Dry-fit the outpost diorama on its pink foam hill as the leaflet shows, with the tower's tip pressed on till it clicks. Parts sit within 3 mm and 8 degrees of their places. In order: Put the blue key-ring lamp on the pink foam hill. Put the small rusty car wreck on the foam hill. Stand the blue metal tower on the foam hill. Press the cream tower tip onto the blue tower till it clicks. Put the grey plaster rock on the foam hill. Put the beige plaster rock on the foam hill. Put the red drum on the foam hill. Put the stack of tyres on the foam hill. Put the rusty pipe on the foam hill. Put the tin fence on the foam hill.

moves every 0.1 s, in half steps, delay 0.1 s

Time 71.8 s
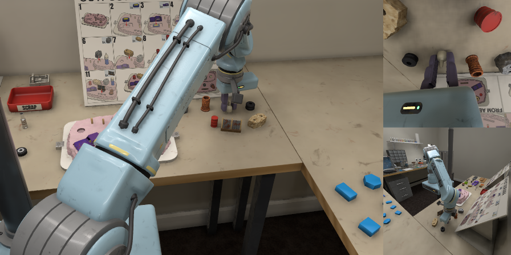C538 R528658475500600500406500465018e510565407

R498460499
R488458493
R476452486
R469450483498500499500
R467452484
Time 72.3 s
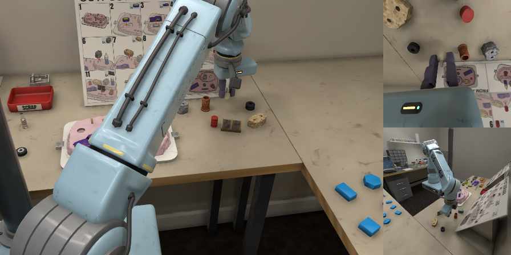C538 R525646473500600501406500465018e508557403

R449458478
R427464467
R418466462
R418466462
R418464462
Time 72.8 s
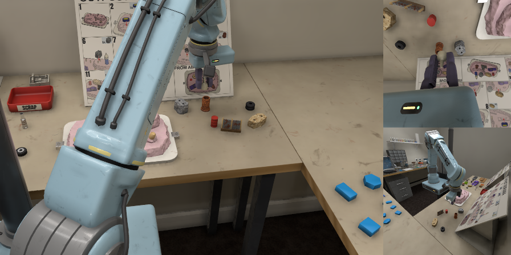C538 R507635465501600500406501465018e498543397

R420464463
R450478476
hold
hold
R501500502
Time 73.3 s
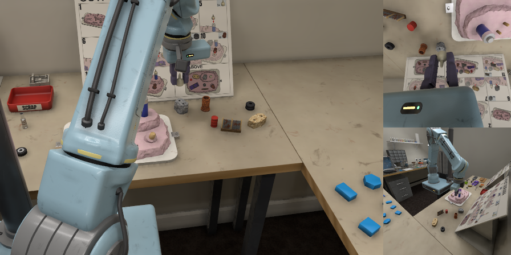C538 R494629459500600499406500465018e490534390

hold
hold
R477498492
R454498483
R443498478
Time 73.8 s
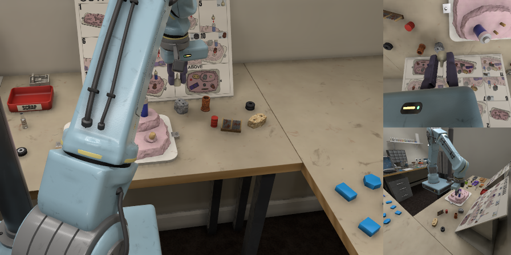C538 R491629458500600500406500465018e489534390

R445500479501500502500
R443498480
R447498481
R461502485
R479504489
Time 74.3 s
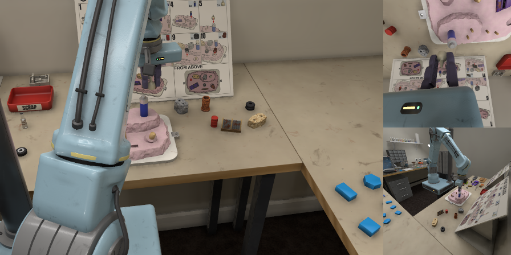C538 R476629452500600500406500465018e482530387

R486506493
R486506495
R491504496
hold
hold
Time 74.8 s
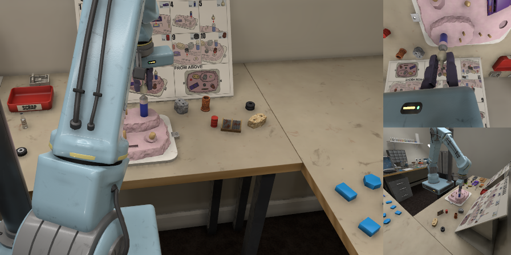C538 R473630451500600500406500465018e480529387

hold
R499504498
R499510496
R498512499
R498508501
R500504500
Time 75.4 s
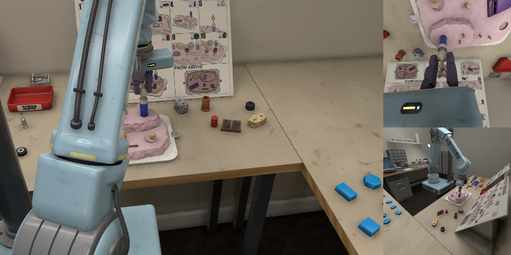C538 R473632450500600500406500465018e481529387

hold
hold
R500502500
R498504501
R498504501
R500504500
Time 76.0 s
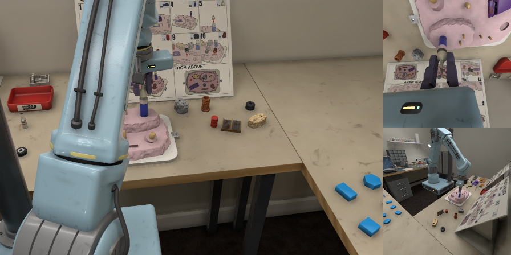C538 R473633450500600500406500465018e481530388

R502504499
R500506500
R500506500
R500506500
hold
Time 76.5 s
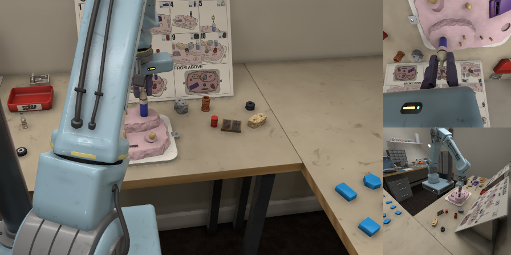C538 R473634450500600500406500465018e481530388

hold
hold
R500504500
R502508501
R502508501
R500510500
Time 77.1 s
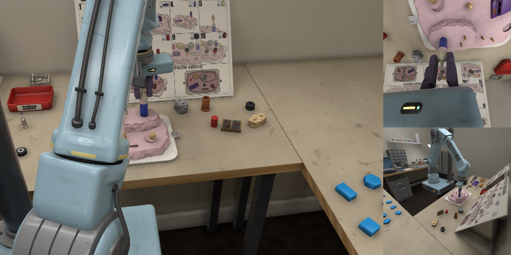C538 R473635451500600500406500465018e481531389

R500514500
R500518500
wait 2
R499514498
R499510498
R502506499
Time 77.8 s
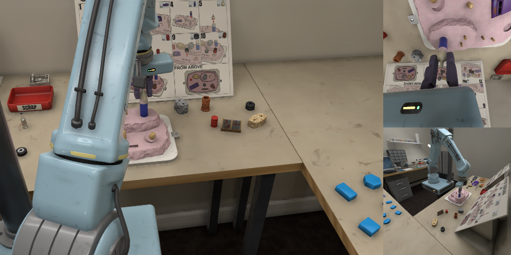C538 R473635451500600501406500465018e481531389

R502502499
R502498499
R502496499
R500496500
hold
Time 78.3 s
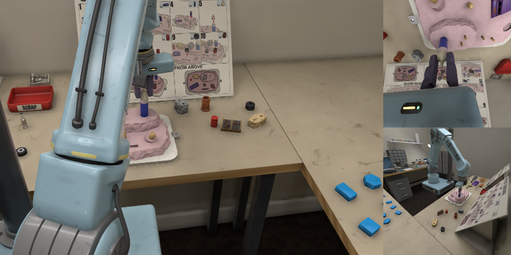C538 R473634451500600500406500465018e481531389

hold
hold
R499502498
R499506498
hold
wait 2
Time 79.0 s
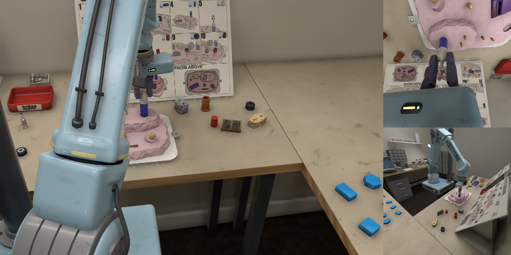C538 R473635451500600500406500465018e481531389

R499502498500500500514
R499502498500500500512
hold
hold
R498496501
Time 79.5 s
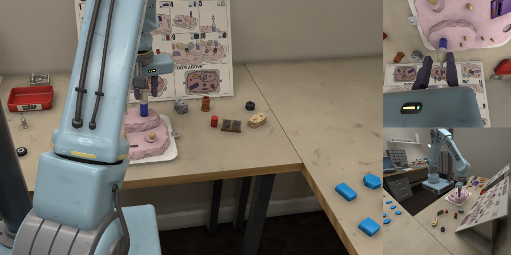C538 R473635450500600500406500465030e481531389

R496492499
R496482499
R498468499
R498458501
R498456501
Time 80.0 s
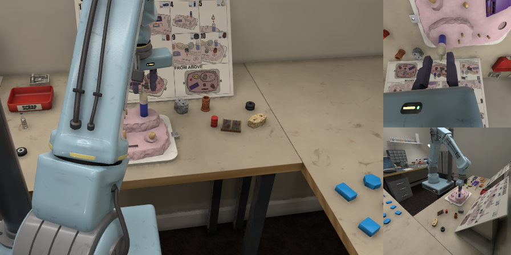C538 R472630450500600500406500465030e480529386

R501464502
hold
hold
hold
hold
R515500517500512500518
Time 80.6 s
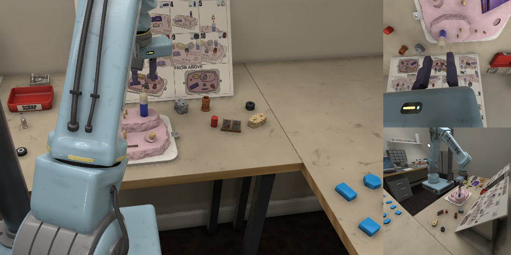C538 R472624450500600500406500465030e480527383

R532502535500524500500
R540504543498530499500
R540504541498532499500
R538502542500532500500
R536504544500532500500
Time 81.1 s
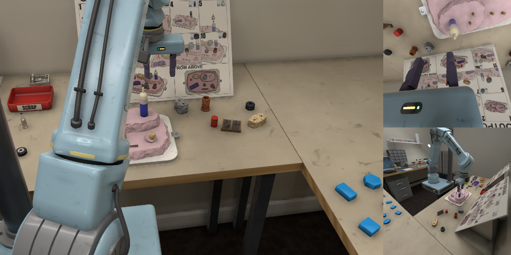C538 R480624458500600499401500485048e482531389

R531510539500532500500
R524518535500534500500
R521524532500536500500
R517526533502538499500
R518526530501538498500
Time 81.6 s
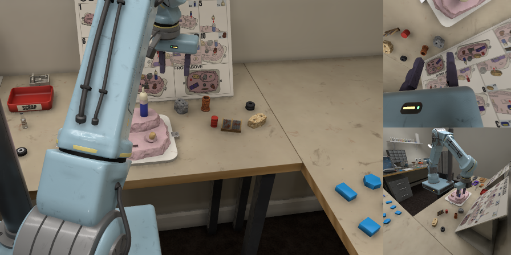C538 R488628469500600499401500517048e483538397

R520522528499536498500
R518524530500536500500
R518526528500534500500
R513532517500522500500
R506536507
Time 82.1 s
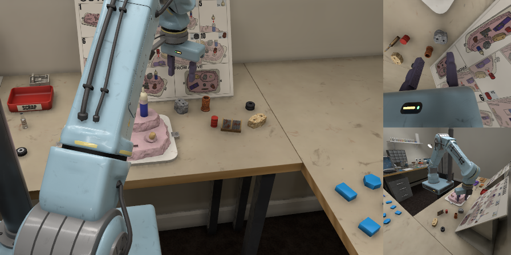C538 R493635477500600499413501550048e483547405

R502538501
R501538502
R499538502
R499534502
R499520502
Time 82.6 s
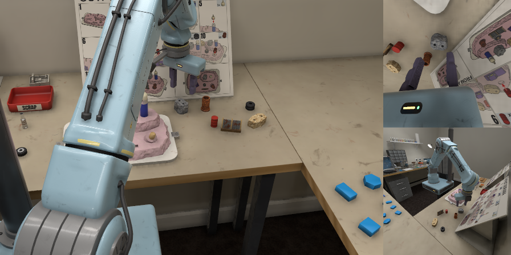C538 R493645478500600499415501552048e484552409

hold
hold
R500500500
R500504500
R499518498502502499500
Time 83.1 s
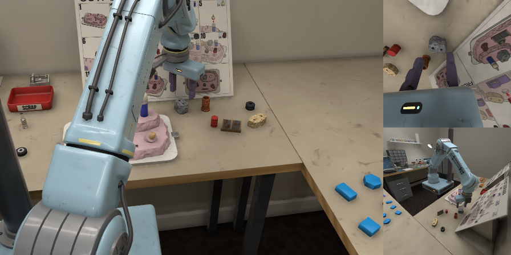C538 R493648478500600499415501552048e484553410

R501532498
R502532499
R502524499
R502520499
R500520500
